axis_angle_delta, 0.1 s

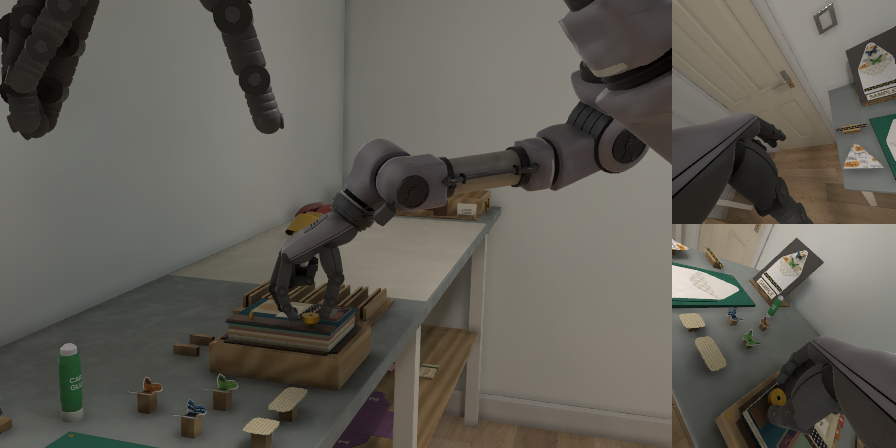R 345 -371 101, 0 -1 -100, 99 -12 0, 29, tips 15 25 125, 22 69 125, 5 68 125, -11 40 66, -27 38 59. L 526 210 393, 0 -1 -100, -100 0 0, 96, tips 15 12 123, 26 -105 124, 5 -106 125, -16 -106 122, -40 -102 103. Base. Camera 515 620 407, -20 -96 -18, -98 20 1

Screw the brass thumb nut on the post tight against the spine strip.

right position: 0.1 0.1 0.1; rotation: 0.02 0.00 1.00 27.6; gripper: 2.8; thumb: 0.0 0.0 0.0; index: 0.0 0.1 0.0; middle: 0.0 -0.1 0.0; ring: 0.0 0.0 -0.1; little: 0.0 0.0 0.1
left position: 0.0 0.0 0.0; rotation: 0.65 -0.74 0.18 0.1
base: 0.0 0.0 0.0
